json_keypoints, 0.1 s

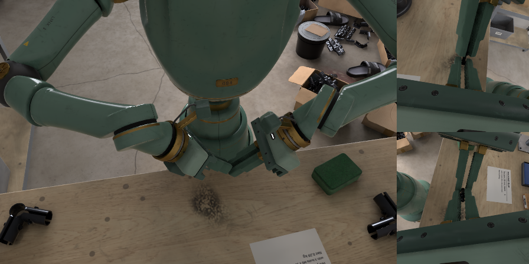R 453 -80 152, 0 70 -71, 90 31 30, 9. L 453 -54 136, 1 -75 -66, -100 -1 -1, 8. Camera 832 -185 759, -61 10 -79, 16 99 -1
{"right": {"points": [453.9, -164.3, 237.4, 440.1, -84.5, 147.6, 466.4, -75.4, 156.4]}, "left": {"points": [451.7, 36.3, 214.7, 439.0, -54.3, 135.7, 467.3, -54.1, 136.0]}}

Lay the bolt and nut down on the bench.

{"right": {"points": [454.1, -164.4, 236.7, 443.4, -79.6, 151.9, 463.3, -80.3, 151.0]}, "left": {"points": [451.6, 36.1, 214.8, 442.9, -54.3, 135.6, 463.4, -54.1, 135.8]}}
